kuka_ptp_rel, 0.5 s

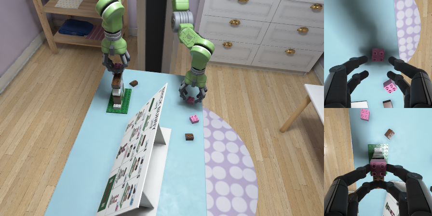R joints -36 31 47 26 131 132 53, 528 121 902, -1 -1 -100, -41 91 0, 25, tips 19 -19 146, 18 21 146, -18 5 141, -18 -5 141. L joints 37 -12 48 69 131 133 12, 392 431 773, 0 0 -100, -14 99 0, 43, tips 18 29 147, 18 -29 147, -18 -29 146, -18 29 146. Torso joints 666. Base. Camera 1115 582 1498, -61 -25 -75, -45 89 7

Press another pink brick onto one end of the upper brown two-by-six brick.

R: PTP_REL {A1 -0.11, A2 0.18, A3 -1.20, A4 0.34, A5 0.70, A6 -1.37, A7 0.79}
R: GRIP(9.5)
L: PTP_REL {A1 -0.01, A2 0.09, A3 -0.07, A4 -0.07, A5 0.03, A6 -0.04, A7 0.03}
L: GRIP(42.5)
